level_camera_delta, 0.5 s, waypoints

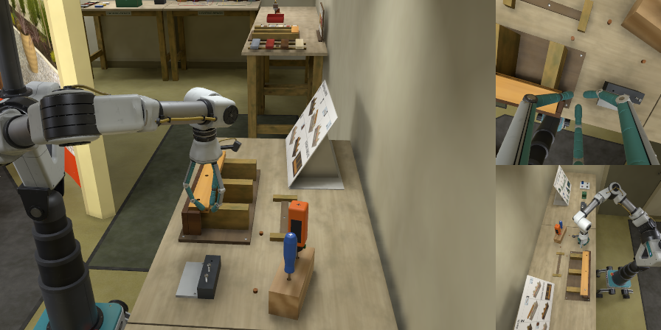R -116 681 1100, 0 100 0, -31 0 -95, 24, tips 0 -18 199, 16 9 200, -16 9 200. Base. Camera 815, -1 45 89, 100 2 0

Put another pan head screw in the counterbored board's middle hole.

R505549356500504500500t500500500i500500500m500500500 B500500500
